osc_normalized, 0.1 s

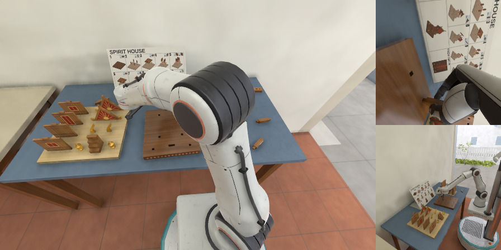R 595 170 60, 2 -74 -68, 100 6 -3, 4, tips 24 48 177, 22 82 179, 10 64 89, -15 61 79, -31 59 72. Base. Head -4 51. Camera 17 152 615, 63 -4 -78, -7 -100 0

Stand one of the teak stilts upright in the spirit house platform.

[-0.001, 0.001, -0.008, 0.000, 0.000, 0.000, 1.00, 0.000, 0.000, 0.000, 0.000, 0.000, 0.000, 0.000, 0.000, 0.000, 0.000, 0.000, 0.000, 0.000, 0.000, 0.000, 0.000, 0.000, 0.000, 0.000, 0.000]
